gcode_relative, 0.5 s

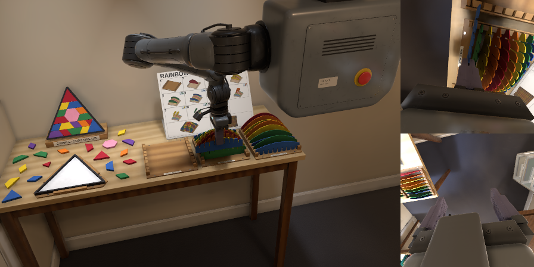R 465 -437 411, 0 0 -100, 0 -100 0, 94. L 319 200 94, 0 0 -100, 100 -1 0, 1. Base. Camera -777 505 840, 83 -18 -53, -23 -97 -4

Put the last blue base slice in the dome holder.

T2 G91 G1 X0.8 Y-20.2 Z-20.9 A0.0 B0.0 C0.0 S0.3
